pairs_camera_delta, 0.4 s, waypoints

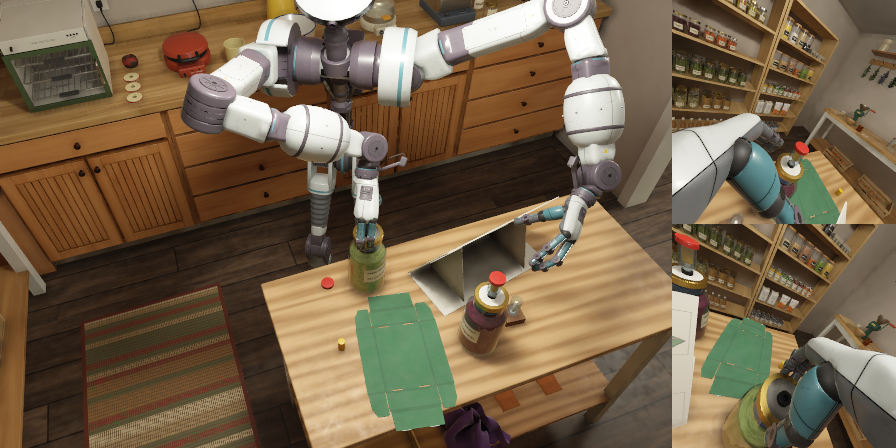R 94 23 1561, 2 66 75, -19 74 -65, 80, tips 22 7 153, 34 108 154, 9 108 154. L 504 46 1405, -80 43 41, -6 -75 66, 119, tips 21 14 152, 30 -130 154, 6 -130 154. Base. Camera 1417, -2 -67 -74

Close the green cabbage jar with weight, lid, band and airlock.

R: position x=-2 y=+1 z=+2 rotation rx=+0.7 ry=+17.8 rz=+19.8 grip=-15 thumb thumb_x=+2 thumb_y=+31 thumb_z=-3 index index_x=-1 index_y=-15 index_z=-1 middle middle_x=+0 middle_y=-16 middle_z=-2 | L: position x=+0 y=-1 z=-1 thumb thumb_x=+0 thumb_y=+0 thumb_z=+0 index index_x=+0 index_y=+0 index_z=+0 middle middle_x=+0 middle_y=+0 middle_z=+0 | base forward=+0 left=+0 turn_left=+0.0
